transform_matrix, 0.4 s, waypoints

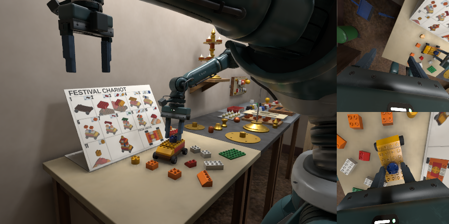R 454 -30 81, -4 17 -98, 98 19 -1, 43. L 423 332 345, 1 0 -100, 19 -98 0, 88. Base. Camera -24 586 346, 62 -76 -21, -77 -64 3
right matrix: -0.184 0.982 -0.043 0.454 0.967 0.189 0.173 -0.030 0.178 -0.010 -0.984 0.081; gripper: 0.043
left matrix: 0.981 0.193 0.009 0.423 0.193 -0.981 0.001 0.332 0.009 0.000 -1.000 0.345; gripper: 0.088
base: 0.000 0.000 0.000

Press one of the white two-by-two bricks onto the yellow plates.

right matrix: -0.017 1.000 -0.014 0.437 0.992 0.019 0.124 -0.057 0.124 -0.012 -0.992 0.111
left matrix: 0.980 0.198 0.002 0.423 0.198 -0.980 0.001 0.332 0.002 0.000 -1.000 0.345
